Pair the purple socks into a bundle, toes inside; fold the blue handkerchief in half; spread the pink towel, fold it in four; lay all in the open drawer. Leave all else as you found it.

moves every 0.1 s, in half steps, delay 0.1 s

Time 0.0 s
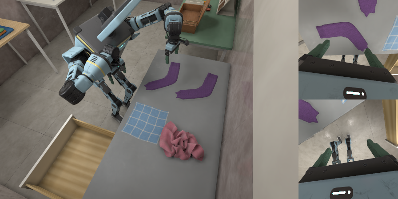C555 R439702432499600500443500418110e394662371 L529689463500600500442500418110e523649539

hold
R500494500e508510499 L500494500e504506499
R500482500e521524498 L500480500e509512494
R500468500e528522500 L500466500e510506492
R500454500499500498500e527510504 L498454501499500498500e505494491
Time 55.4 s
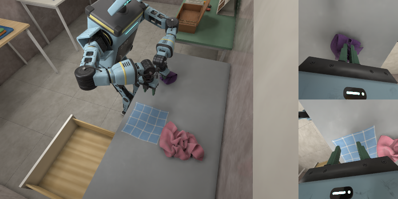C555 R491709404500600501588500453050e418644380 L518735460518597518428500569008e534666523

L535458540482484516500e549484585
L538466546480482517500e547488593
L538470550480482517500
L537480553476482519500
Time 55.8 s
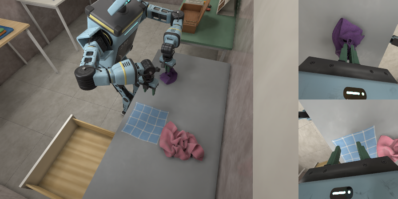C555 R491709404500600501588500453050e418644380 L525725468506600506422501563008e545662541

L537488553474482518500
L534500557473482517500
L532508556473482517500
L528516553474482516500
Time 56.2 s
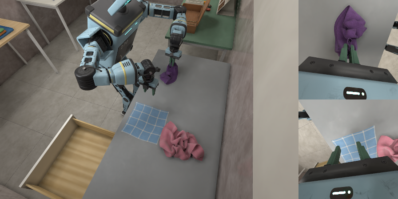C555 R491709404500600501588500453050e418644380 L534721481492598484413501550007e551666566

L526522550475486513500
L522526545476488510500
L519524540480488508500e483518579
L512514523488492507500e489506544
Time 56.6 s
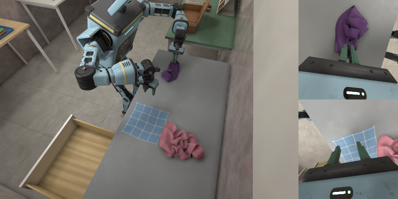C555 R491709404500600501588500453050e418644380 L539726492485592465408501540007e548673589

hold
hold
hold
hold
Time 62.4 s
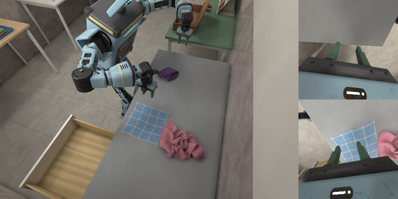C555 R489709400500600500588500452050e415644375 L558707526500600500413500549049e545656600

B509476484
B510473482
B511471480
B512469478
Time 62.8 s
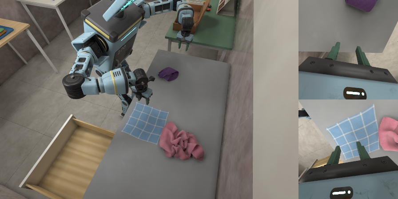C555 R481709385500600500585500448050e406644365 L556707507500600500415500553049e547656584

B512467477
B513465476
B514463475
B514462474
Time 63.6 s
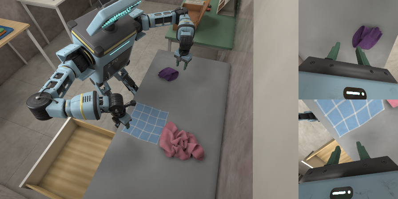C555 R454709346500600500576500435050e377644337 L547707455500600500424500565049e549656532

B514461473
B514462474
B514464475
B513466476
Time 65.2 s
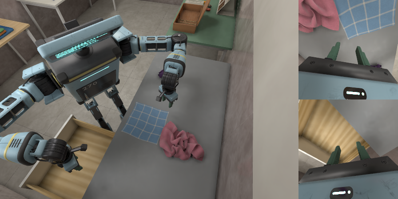C555 R403709295500600501560500420050e327644304 L518707382500600500440500580049e538656457

hold
hold
hold
R530506520500494500500 L492506504500494500500
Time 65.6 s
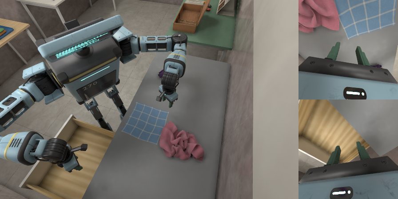C555 R403709296500600500560500420050e327644304 L518707382500600500440500580049e538656457

R561512541500488500500 L483512510500488500500
R580516553500484500500 L479516514500484500500
R583516553500482500500e589490485 L478516513500482500500
R582516554500482500500e588490489 L476516512500482500500
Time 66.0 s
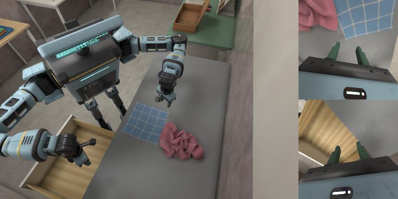C555 R414711303500600500566500425050e337644302 L515710384500600500434500575049e538657458

R583514555500482500500e595496494 L476516512500482500500
R583516555500482500500e594502498 L476516515500482500500
R583518555500484500500e590504503 L476518515500482500500
R583516555500484497500e593504510 L475518514500484500500
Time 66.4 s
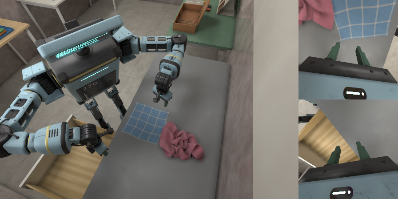C555 R429714313499600500575501433050e358642300 L511713386500600500426500567049e538658459

R581516556498482499500e594508515 L476516512500484500500
R582516554500482500500e594512521 L476514512500482500500
R583516555500482500500e592512527 L476516515500482500500
R583516555501482498500e589514532 L476518515499482502500
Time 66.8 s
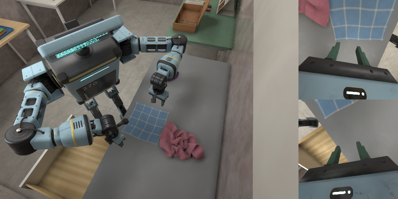C555 R449718327499600500583501445050e378644303 L505717389501600500417500555049e538659459

R582516554500482497500e585516537 L478516513499482502500
R582518554498484499500e581518541 L476518512500484500500
R577520553500484500500e582522547 L477520510500484500500
R556532545500486500500 L476532512500486500500
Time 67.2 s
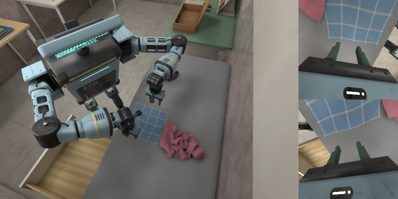C555 R467722339500600500590500456050e398647312 L500720392500600500410500544049e538661459

R530544533498490499500 L475542514500492500500
R506550519 L474548511
R491548508 L480546507500498500500
R490530503501500498500 L489530504
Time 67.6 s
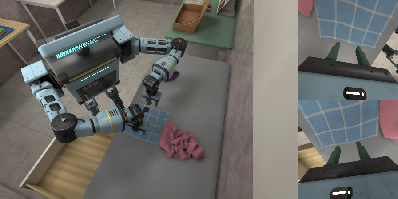C555 R475730347499600500593500463050e407654318 L495729395500600500407500537049e538666458

hold
R499500502 L500500500
hold
hold
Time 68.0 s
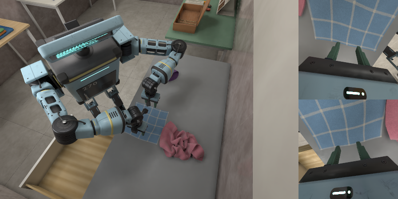C555 R474734347500600500593500463050e406656317 L493733395500600500407500537049e537668458

hold
hold
R502498501
hold
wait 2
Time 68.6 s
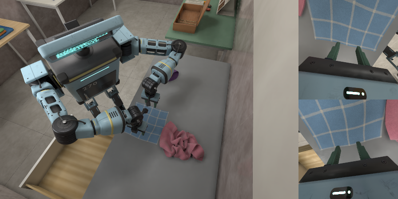C555 R474734347500600500593500463050e407656317 L493733395500600500407500537049e537668458

R497512500500502500500 L502514501500502500500
R496536502 L502536501
R496552502500502500500 L500550503502502501500
R497552500500502500500 L500552503502504501500
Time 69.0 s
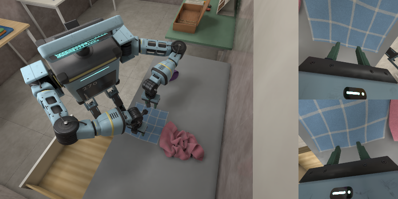C555 R473739348500600500593500462050e407658317 L493738395500600500407500538049e537669458

R498540499500502500500 L499540502
R498522499 L500520500
R500508500 L500508500
R500508500 L500506500
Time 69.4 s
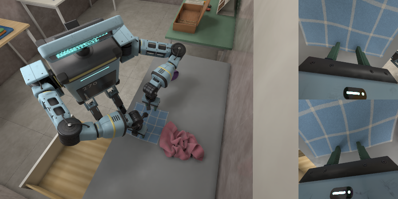C555 R473746348500600500592500461050e407663318 L493744395500600500408500539049e537673457

hold
hold
R500506500500500500494 L500506500500500500494
hold
R500506500498500499494 L500504500502500501494
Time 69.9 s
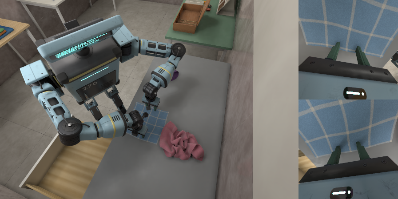C555 R473746348499600500592501461044e407663318 L493744395500600500408500539045e536673457

hold
R500504500501500498494 L502504501500500500494
hold
R501506498500500500494 L500506500502500501494
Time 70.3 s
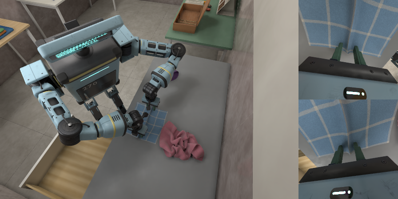C555 R473746348500600500592500461033e407663318 L493744395500600500408500539033e537673457

hold
R500506500500500500494 L500504500500500500494
hold
R500506497498500499494 L500506503502500501494
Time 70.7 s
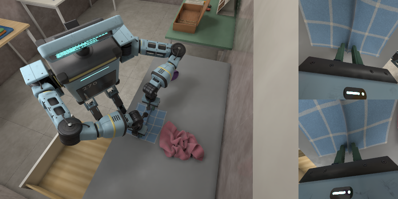C555 R473746348499600500592501461021e407663318 L493744395500600500408500539022e536673457

hold
R500504497500500500494 L502504501500498500494
hold
R500506500500500500497 L499506502502500501497
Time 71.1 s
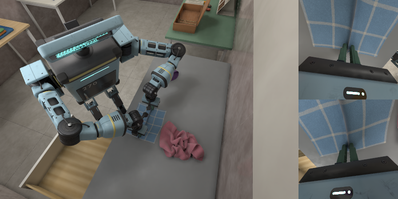C555 R473746348500600500592500461010e407663318 L493744395500600500408500539011e536673457

R500506500
R500506500500500500497 L499506502500500500497
hold
L500504500502500501497
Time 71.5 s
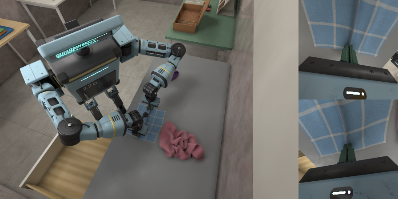C555 R473746348500600500592500461002e407663318 L493744395500600500408500539002e536673457

hold
hold
R498506499500500500504 L502506501500500500504
hold
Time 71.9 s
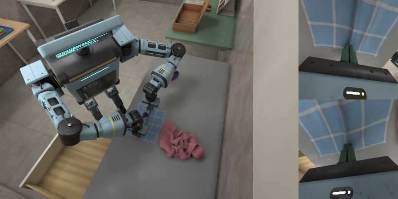C555 R473746348500600500592500461002e407663318 L493744395500600500408500539002e536673457

hold
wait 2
R498478496 L500476497
R497448490 L497448490
R495424484 L497426480
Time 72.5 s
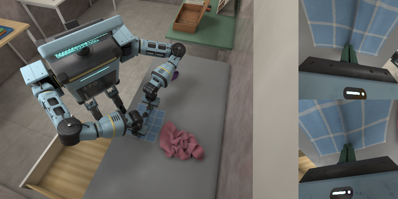C555 R473744347500600500592500461002e407663317 L493743395500600500408500539002e537673457

R488420476e479452484 L495424474
R483424460500508497500e462448477 L496426452500508497500
R474428445498518496500 L499430429498518496500
R468434433496522495500 L499434414496520495500
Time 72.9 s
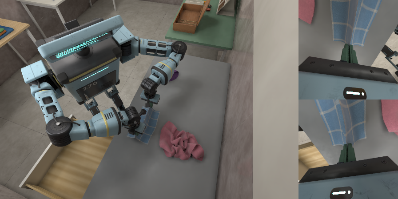C555 R471728342501600499591499459002e401653313 L493727389501600500409501541002e537666451

R466440432496520495500 L498440413496520495500e488466426
R470446437498518496500 L497446420496518495500
R476456449498516496500 L499456434496516495500
R484476471 L501476463
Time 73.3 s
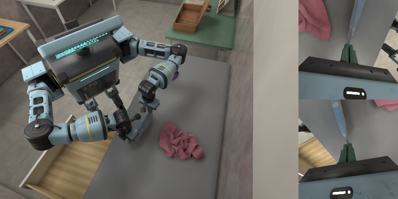C555 R464714327505600497584494446002e389645307 L492713371504600497416505554002e535659435

hold
hold
R502500501
hold
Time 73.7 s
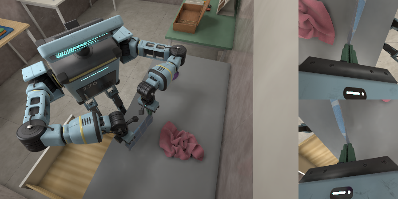C555 R462711324505600496582493443002e386644306 L492710366505600496418507557002e533658432

hold
hold
L500500500
hold
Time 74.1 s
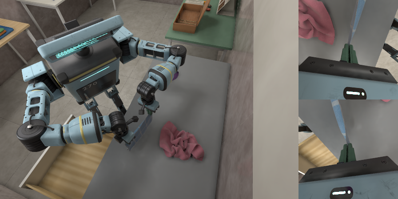C555 R462711324505600496582493443002e386644306 L492710366505600496418507557002e534658432

hold
R492504471498508499500 L499504462498508499500
R482506444497514498500e468498489 L497506425495514496500
R474508425496518495500e462498487 L495508404496518495500
